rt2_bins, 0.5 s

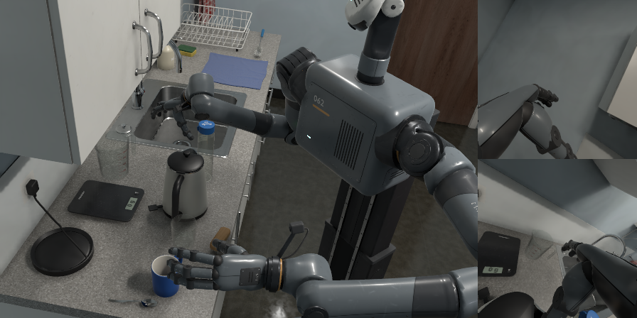R 273 -529 273, 0 -1 -100, 20 -98 1, 96, tips 17 -36 107, 32 130 106, 6 131 107, -21 131 104. L 574 96 456, 27 -93 -27, -92 -17 -35, 96, tips 17 13 122, 29 -106 123, 6 -107 125, -18 -107 121. Camera 928 632 1162, -50 -62 -60, -81 58 8

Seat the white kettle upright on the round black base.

0 131 178 95 127 130 168 0 128 128 128 128 128 128 128 128 128 128 128 128 128 128 128 128 128 128 0 128 128 128 128 128 128 128 128 128 128 128 128
